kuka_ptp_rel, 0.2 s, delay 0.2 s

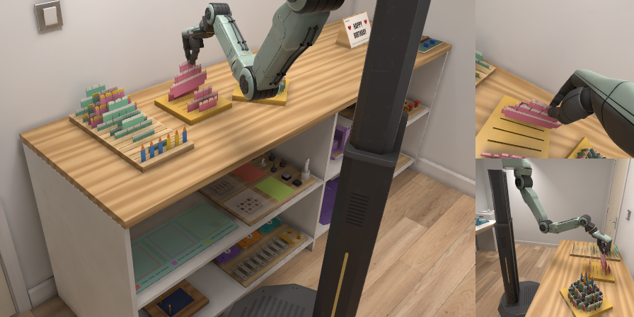R joints 44 29 85 7 -69 -10, 616 -459 183, 11 -8 -99, 82 -55 13, 0, tips 20 48 148, 23 64 150, 8 54 76, -14 52 67. Torso joints 737. Base. Camera -168 1098 914, 29 -78 -56, -93 -37 4

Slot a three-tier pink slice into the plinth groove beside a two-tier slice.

PTP_REL {A1 -0.10, A2 -0.14, A3 0.02, A4 -0.10, A5 0.13, A6 0.07}
SET_thumb({thumb_x 1.1, thumb_y 0.0, thumb_z -0.1})
